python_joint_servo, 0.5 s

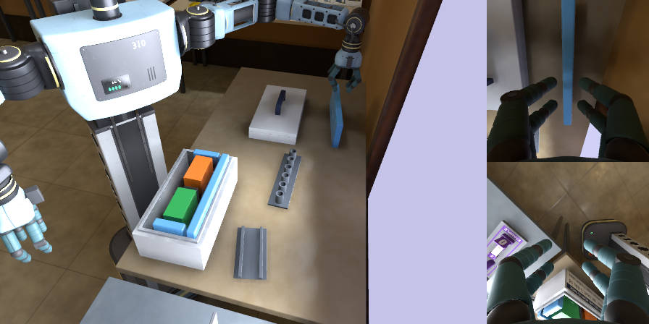R joints 81 88 -78 127 91 -93 -137, 363 -338 190, 0 0 -100, -100 6 0, 41, tips 19 -29 131, 19 29 131, -19 29 131, -19 -29 131. L joints 86 104 -88 79 -89 88 19, 294 663 169, -1 1 -100, 73 69 0, 28, tips 18 22 131, 19 -22 131, -19 -23 131, -19 22 131. Torso joints 709. Base. Camera 913 -236 735, -60 45 -66, 60 80 0
right.servo_j([1.406, 1.530, -1.359, 2.218, 1.594, -1.615, -2.395])
right.gripper.move(0.041)
right.move_thumb(0.019, -0.029, 0.131)
right.move_index(0.019, 0.029, 0.131)
right.move_middle(-0.019, 0.029, 0.131)
right.move_ring(-0.019, -0.029, 0.131)
left.servo_j([1.493, 1.819, -1.539, 1.387, -1.554, 1.536, 0.326])
left.gripper.move(0.028)
left.move_thumb(0.018, 0.022, 0.131)
left.move_index(0.019, -0.022, 0.131)
left.move_middle(-0.019, -0.023, 0.131)
left.move_ring(-0.019, 0.022, 0.131)
torso.move(0.709)
base.move(0.000, 0.000, 0.000)

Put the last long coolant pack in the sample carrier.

left.servo_j([1.446, 1.805, -1.638, 1.357, -1.504, 1.393, 0.303])
left.gripper.move(0.036)
left.move_thumb(0.019, 0.026, 0.131)
left.move_index(0.019, -0.026, 0.131)
left.move_middle(-0.019, -0.026, 0.131)
left.move_ring(-0.019, 0.026, 0.131)
